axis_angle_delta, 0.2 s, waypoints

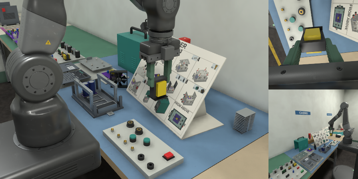R 390 -91 1018, 0 -1 -100, 100 -4 0, 47. Base. Camera -75 -642 1339, 51 74 -44, 83 -56 0

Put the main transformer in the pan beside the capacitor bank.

position: -1.6 4.7 2.0; rotation: 0.70 0.12 -0.70 1.1; gripper: 3.7
base: 0.0 -0.1 0.0
